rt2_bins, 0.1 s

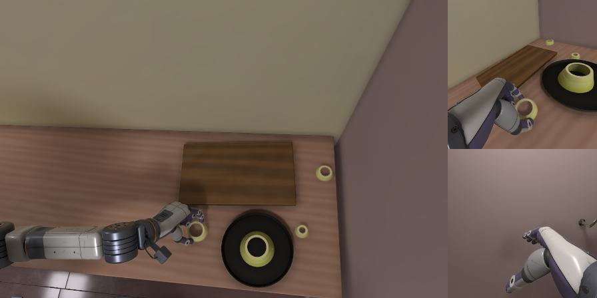R 499 -62 483, 45 89 -8, 89 -44 8, 96, tips 15 -12 123, 21 106 124, 4 106 125, -13 107 122, -28 104 102. L 300 496 30, 38 -7 -92, -20 -98 -1, 30, tips 15 -15 124, 15 -75 125, 6 -44 67, -10 -41 60, -21 -41 54. Camera 499 397 858, -20 37 -91, 96 26 -11

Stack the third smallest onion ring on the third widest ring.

0 128 128 128 128 128 128 0 128 128 128 128 128 128 128 128 128 128 128 128 128 128 128 139 128 136 128 128 127 215 128 128 128 128 128 128 128 128 128 128 128 128 128 128 128
